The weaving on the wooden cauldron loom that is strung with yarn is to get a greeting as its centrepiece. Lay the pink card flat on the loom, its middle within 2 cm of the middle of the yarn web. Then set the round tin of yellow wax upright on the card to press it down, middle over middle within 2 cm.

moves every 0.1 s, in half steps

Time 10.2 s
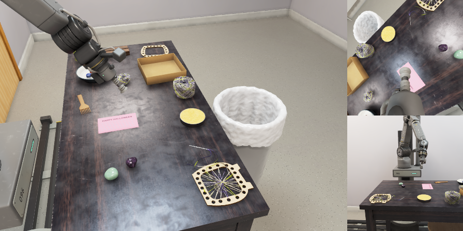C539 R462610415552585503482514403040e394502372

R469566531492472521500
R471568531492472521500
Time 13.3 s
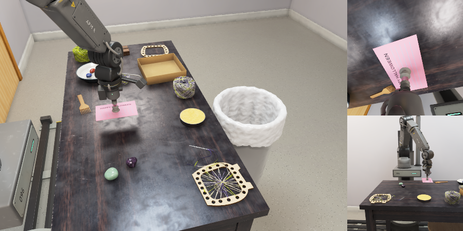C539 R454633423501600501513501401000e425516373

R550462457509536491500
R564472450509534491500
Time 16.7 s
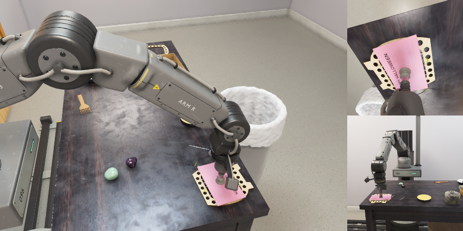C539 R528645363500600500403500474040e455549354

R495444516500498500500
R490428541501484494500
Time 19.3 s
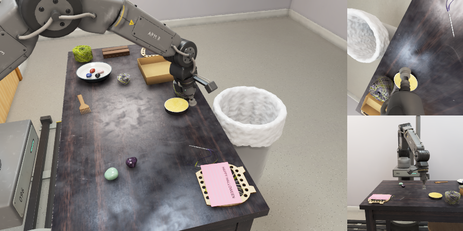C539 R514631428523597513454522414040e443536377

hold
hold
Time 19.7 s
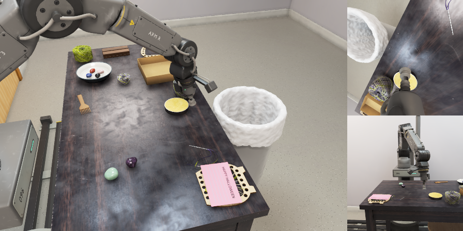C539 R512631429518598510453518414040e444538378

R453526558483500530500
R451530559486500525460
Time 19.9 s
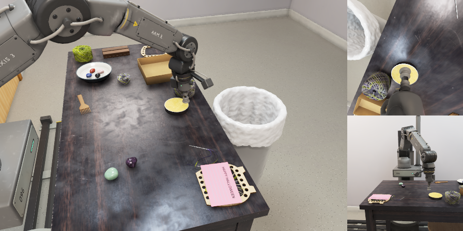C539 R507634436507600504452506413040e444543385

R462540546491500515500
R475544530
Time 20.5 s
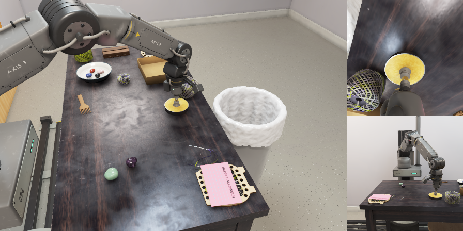C539 R501644444500600500451500413000e445552391

R500488500
R500468500
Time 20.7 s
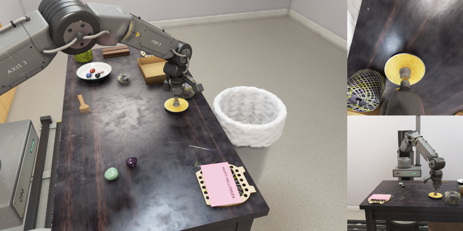C539 R501643444500600500451500413000e445551391

R502442500
R502432500
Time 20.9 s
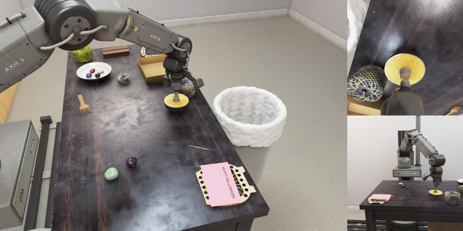C539 R501639444500600500451500413000e444548390

R500454500
hold
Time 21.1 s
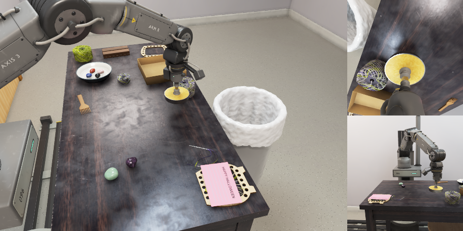C539 R501631444500600500451500413000e443545389

hold
hold
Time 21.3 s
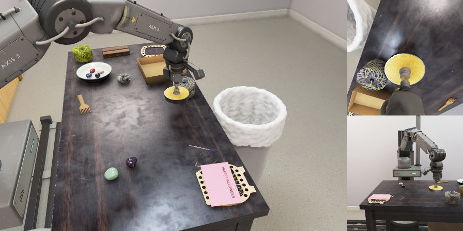C539 R501631444500600500451500413000e443545389

hold
R508484473500506500500
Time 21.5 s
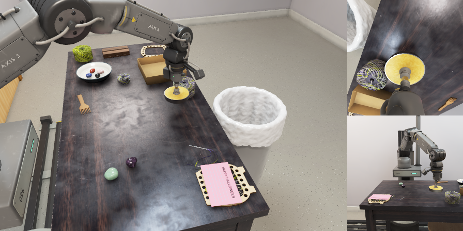C539 R501631444500600500451500413000e443545389

R517472446500510500500
R525472425500512500500
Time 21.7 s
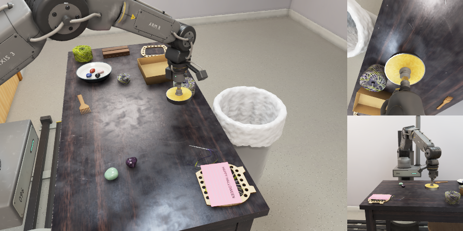C539 R503628438500600500448500415000e443542385

R528482415500512502500
R530486407500512502500
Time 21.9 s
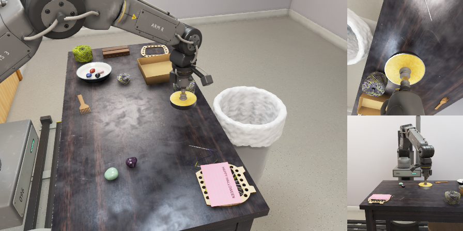C539 R507626426500600500443500418000e443538380

R532490407500512500500
R532492409500510500500
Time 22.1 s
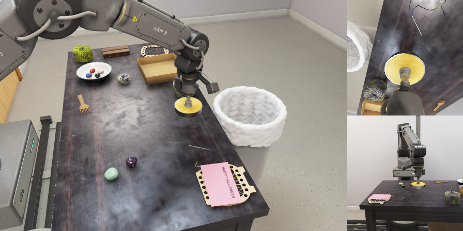C539 R510625415500600500439500420000e444536375

R532496407498510500500
R532498407498512500500
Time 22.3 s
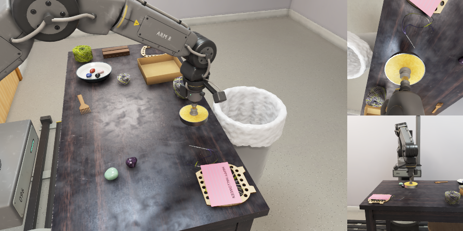C539 R513624407500600500437500422000e445535370

R532502407500512500500
R532506407500512500500
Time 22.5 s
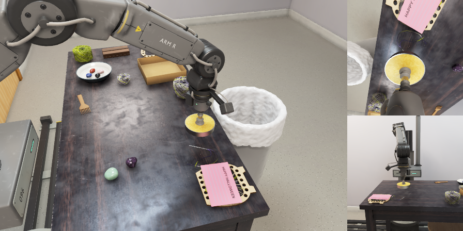C539 R517625394500600500433500426000e446535365

R530510409500512500500
R530514409500510498500
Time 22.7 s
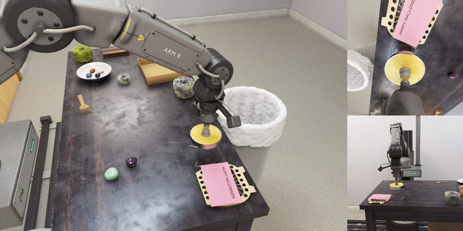C539 R521626384500600500429500429000e447535360

R530520409500510498500
R528528413500512500500
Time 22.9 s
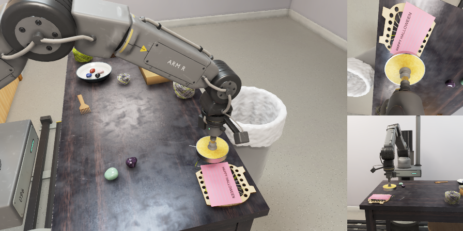C539 R523628376500600500427500431000e449537356

R527538421500512500500
R521544438500512500500
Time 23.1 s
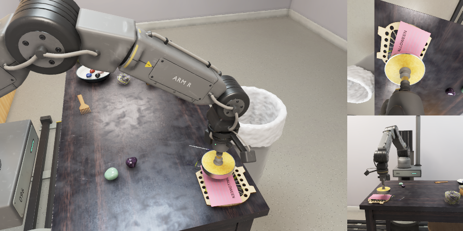C539 R527633366500600500423500436000e451540352

R512546459500510500500
R508538479
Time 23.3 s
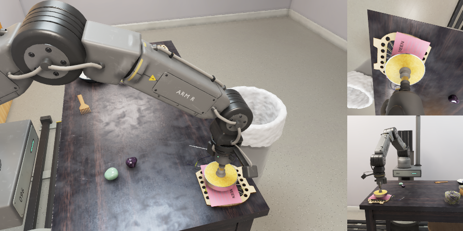C539 R528638362500600500421500438000e453544350

R503526492498502498500
R500512498
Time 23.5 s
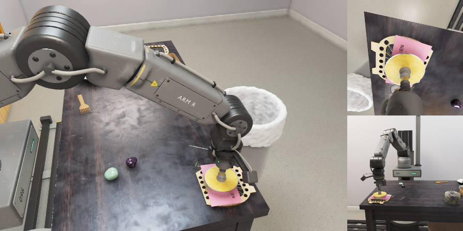C539 R528641361500600499421500439000e454546350

R500504500500500500500
hold
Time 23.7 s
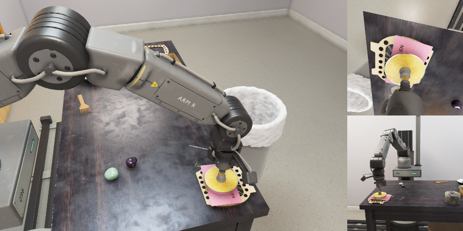C539 R528641361500600500421500439000e454546350

hold
hold
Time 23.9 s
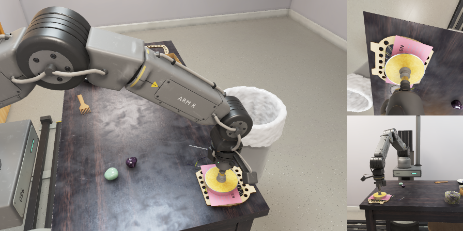C539 R528641361500600500421500439000e454546350

hold
R500500500500500500530
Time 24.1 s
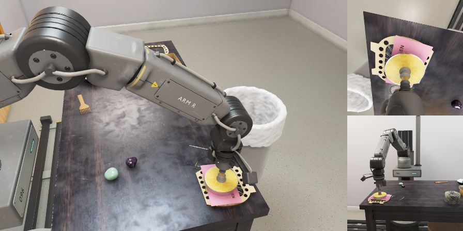C539 R528641361500600500421500439000e454546350

hold
hold
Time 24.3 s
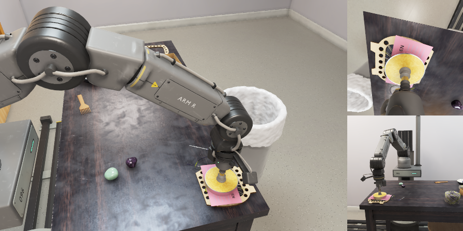C539 R528641361500600500421500439000e454546350

hold
hold
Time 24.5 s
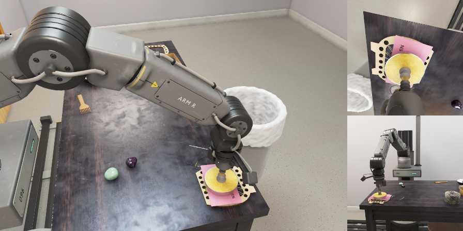C539 R528641361500600500421500439040e454546350

hold
R498496500
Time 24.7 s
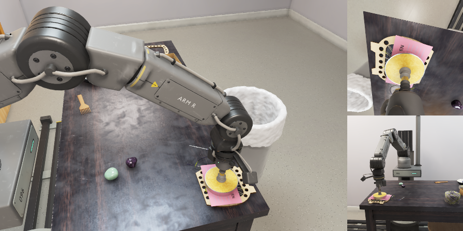C539 R528641361500600500421500439040e454546350

R498480500
R498462500500500498500
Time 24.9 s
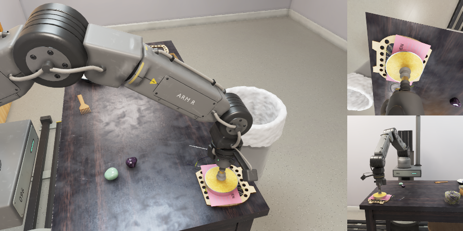C539 R528638361501600500421500438040e453545350

R494444499503500484500
R486430499503500470500e446414501
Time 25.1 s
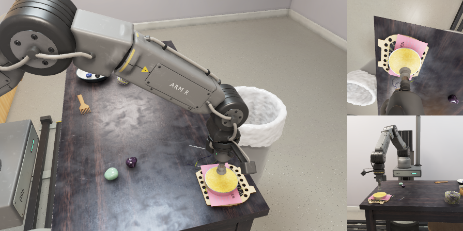C539 R527633361506600500421505439040e450539349

R476424498503500464500e432406502
R470428499503500464500
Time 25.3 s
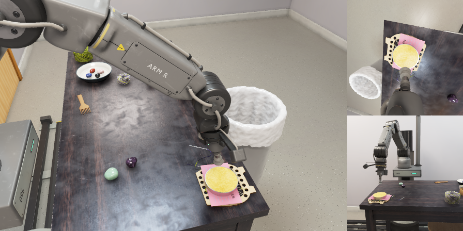C539 R525625361520598501423516439040e443529349

R466434497503500464500
R462444497503500466500
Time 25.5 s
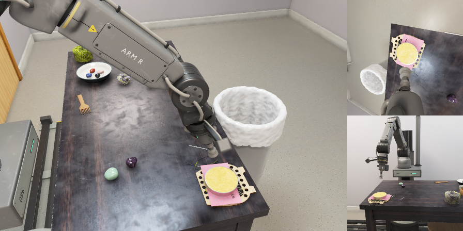C539 R520615361537593502427531439040e434520349

R462456497503500468500
R468468497501500472500
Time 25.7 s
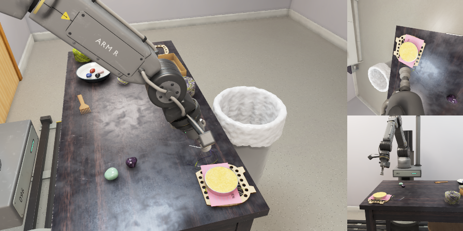C539 R516611360548588503431540439040e426513350

R482482500501500484500
R496494500501500494500
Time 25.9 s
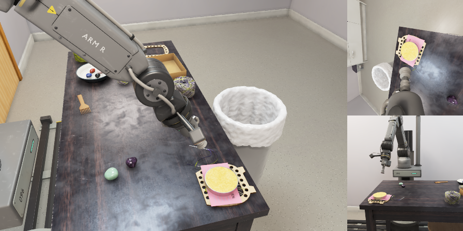C539 R514610360552585504433543439040e422511351

hold
hold
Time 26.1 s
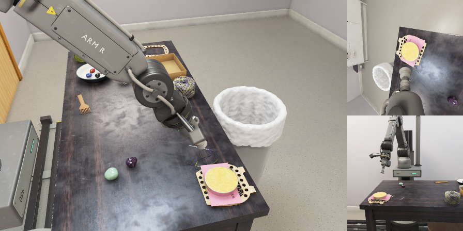C539 R514609360553585504433544440040e422511350

hold
R500502500
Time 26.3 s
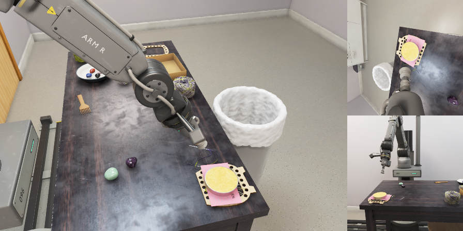C539 R514610360552585504433544440040e422511350

hold
hold
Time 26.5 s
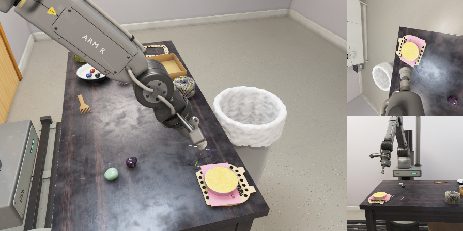C539 R514610360552585504433544440040e422511350

hold
hold
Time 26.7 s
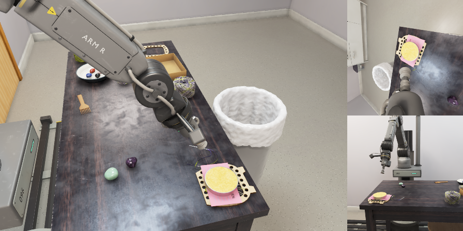C539 R514610360552585504433544440040e422511350

done
